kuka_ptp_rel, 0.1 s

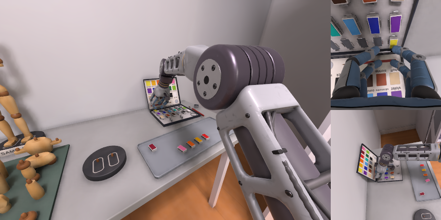R joints -34 40 56 10 60 -105, 910 472 49, 25 35 -90, -72 69 7, 26, tips 18 -21 147, 18 21 147, -18 18 146, -18 -18 146. Torso joints 26. Base. Head 18 24. Camera 300 219 303, 87 29 -40, 31 -95 0

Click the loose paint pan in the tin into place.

PTP_REL {A1 -0.07, A2 0.25, A3 0.73, A4 0.00, A5 -0.88, A6 -0.06}
GRIP(26.0)
